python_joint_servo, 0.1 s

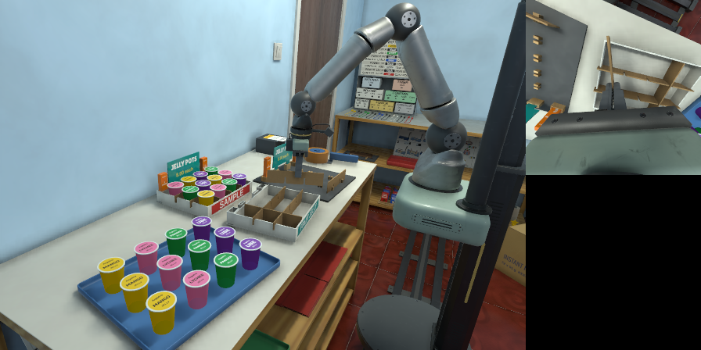R joints -21 25 11 113 -7 43 14, 438 237 882, -1 -1 -100, -40 92 0, 2. Torso joints 468. Base. Camera 57 1209 1262, 44 -83 -35, -88 -48 4
arm.servo_j([-0.373, 0.444, 0.200, 1.969, -0.128, 0.749, 0.240])
arm.gripper.move(0.002)
torso.move(0.468)
base.move(0.000, 0.000, 0.000)

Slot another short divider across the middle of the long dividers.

arm.servo_j([-0.518, 0.519, 0.147, 1.849, -0.099, 0.780, 0.552])
arm.gripper.move(0.000)
